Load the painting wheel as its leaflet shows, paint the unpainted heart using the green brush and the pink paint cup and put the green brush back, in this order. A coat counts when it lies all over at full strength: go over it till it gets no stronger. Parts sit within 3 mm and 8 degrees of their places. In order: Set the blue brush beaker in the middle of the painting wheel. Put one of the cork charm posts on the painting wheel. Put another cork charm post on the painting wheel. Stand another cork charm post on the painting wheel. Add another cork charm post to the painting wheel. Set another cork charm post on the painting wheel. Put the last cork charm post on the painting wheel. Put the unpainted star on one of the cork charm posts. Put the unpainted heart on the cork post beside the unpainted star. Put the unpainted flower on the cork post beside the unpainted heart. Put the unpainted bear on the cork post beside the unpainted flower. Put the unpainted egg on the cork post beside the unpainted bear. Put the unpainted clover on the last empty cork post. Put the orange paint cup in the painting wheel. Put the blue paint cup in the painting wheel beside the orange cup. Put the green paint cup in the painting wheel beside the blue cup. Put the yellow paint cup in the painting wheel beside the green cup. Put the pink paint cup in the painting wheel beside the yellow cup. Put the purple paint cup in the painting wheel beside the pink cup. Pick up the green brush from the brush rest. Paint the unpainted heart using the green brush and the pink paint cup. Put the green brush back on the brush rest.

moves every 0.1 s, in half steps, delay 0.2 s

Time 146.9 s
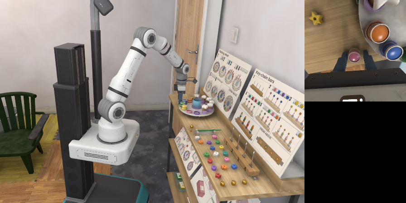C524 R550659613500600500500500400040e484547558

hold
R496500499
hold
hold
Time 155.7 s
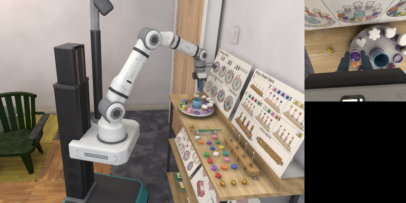C524 R578634600511599501513500401027e488546550

R471500394
R470500396
R471502400
R478512420
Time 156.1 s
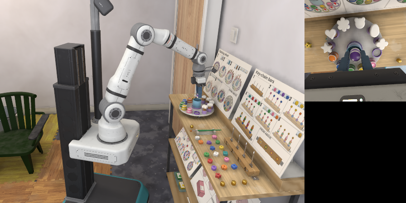C524 R573634579511599501513500401027e480540539

R483524441
R490530469
R495528487
R496516497
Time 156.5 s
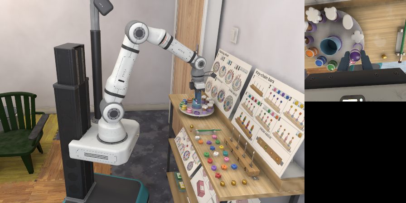C524 R569637563511599501513500401027e474537533

R496506497
hold
hold
R498512500
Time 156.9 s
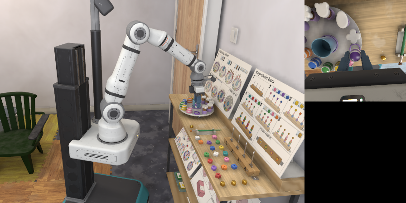C524 R568640561511599501513499401027e475537533

R498524500
R500534500
R498538500
R496532497
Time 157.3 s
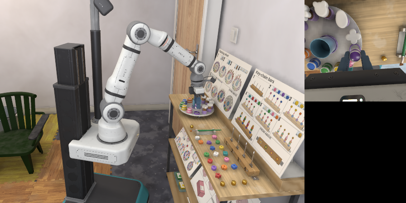C524 R568643561511599501513499401027e476538533

R496522497
R498514498
R498512500
hold
